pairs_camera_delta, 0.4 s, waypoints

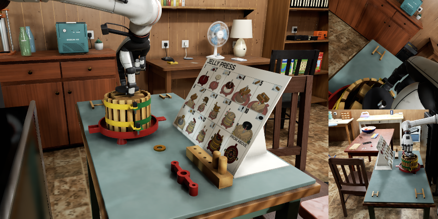R -131 -80 971, -1 95 32, -38 -31 87, 50, tips 21 18 177, 21 114 178, 9 64 89, -14 61 79, -31 60 72. Base. Camera 414, 0 -95 -31

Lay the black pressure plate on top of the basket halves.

position x=-1 y=+14 z=+5 rotation rx=+0.0 ry=+0.0 rz=+0.0 grip=-15 thumb thumb_x=+1 thumb_y=+21 thumb_z=-2 index index_x=+2 index_y=-21 index_z=-2 middle middle_x=+0 middle_y=+0 middle_z=+0 ring ring_x=+0 ring_y=+0 ring_z=+0 little little_x=+1 little_y=+0 little_z=+0
